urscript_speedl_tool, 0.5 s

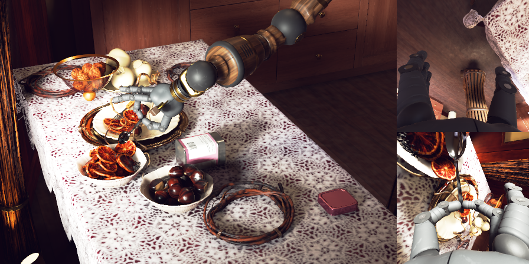R -171 816 1552, -71 65 28, -61 -76 21, 1, tips 0 -12 130, 23 82 143, 0 6 130, -23 91 139. L 659 736 1032, 0 100 0, -91 0 41, 126, tips 0 76 145, 23 -74 147, 0 -74 147, -23 -74 147. Camera 931, -1 48 88, 100 2 0

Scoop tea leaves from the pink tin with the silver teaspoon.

speedl(in_tool([-0.071, -0.127, -0.146, 0.81, -0.35, 0.73]), a=5) # right
rq_move(255) # right
set_thumb([0.000, 0.000, 0.000]) # right
set_index([0.000, 0.000, 0.000]) # right
set_middle([0.000, 0.000, 0.000]) # right
set_ring([0.000, 0.000, 0.000]) # right
speedl(in_tool([0.001, -0.005, 0.000, 0.00, 0.00, 0.00]), a=5) # left
rq_move(0) # left
set_thumb([0.000, 0.000, 0.000]) # left
set_index([0.000, 0.000, 0.000]) # left
set_middle([0.000, 0.000, 0.000]) # left
set_ring([0.000, 0.000, 0.000]) # left
